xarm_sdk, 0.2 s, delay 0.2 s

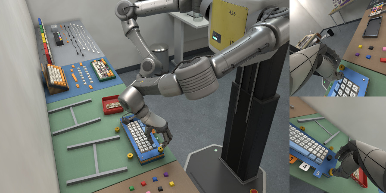R 528 -142 87, 0 -1 -100, 100 -3 0, 36, tips 14 24 134, 25 76 135, 6 76 135, -11 43 70. L 525 131 87, 1 0 -100, 79 -61 0, 36, tips 14 -25 134, 26 -77 135, 7 -77 135, -11 -44 70. Base. Camera 826 830 854, -29 -77 -57, -92 39 -7
right.set_servo_cartesian([528.0, -142.1, 86.6, -179.9, 0.4, 88.2])
right.set_gripper_position(292)
right.move_thumb(14.2, 24.4, 134.4)
right.move_index(25.4, 76.5, 135.1)
right.move_middle(6.5, 76.0, 135.1)
right.move_ring(-10.6, 43.0, 69.8)
left.set_servo_cartesian([525.1, 131.1, 86.8, 179.8, -0.4, 52.7])
left.set_gripper_position(297)
left.move_thumb(14.3, -24.5, 134.4)
left.move_index(25.7, -76.9, 135.4)
left.move_middle(6.8, -77.0, 135.2)
left.move_ring(-10.7, -43.7, 69.8)
base.move(0.0, 0.0, 0.0)

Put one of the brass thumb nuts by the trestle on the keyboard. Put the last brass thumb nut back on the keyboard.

right.set_servo_cartesian([586.7, -124.5, 83.2, -180.1, -0.1, 140.7])
right.set_gripper_position(286)
right.move_thumb(14.2, 25.0, 134.4)
right.move_index(25.4, 76.6, 135.0)
right.move_middle(6.5, 76.5, 135.1)
right.move_ring(-10.6, 43.1, 70.1)
left.set_servo_cartesian([559.4, 116.6, 86.2, 179.6, 0.2, 101.8])
left.set_gripper_position(296)
left.move_thumb(14.3, -24.1, 134.3)
left.move_index(25.6, -76.7, 135.5)
left.move_middle(6.8, -76.6, 135.4)
left.move_ring(-10.7, -43.9, 71.1)
